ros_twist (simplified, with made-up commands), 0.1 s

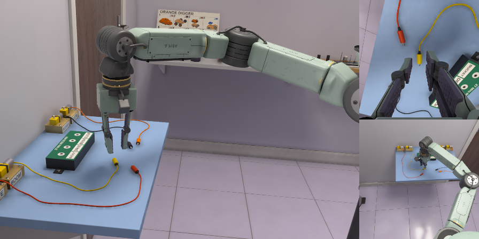R 815 20 69, 2 -5 -100, 90 43 0, 24. Camera 620 812 459, 5 -93 -37, -100 -8 6

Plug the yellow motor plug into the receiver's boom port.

twist: {linear: {x: 0.002, y: -0.003, z: -0.062}, angular: {x: 0.00, y: 0.00, z: 0.00}}
gripper: {position: 0.018}
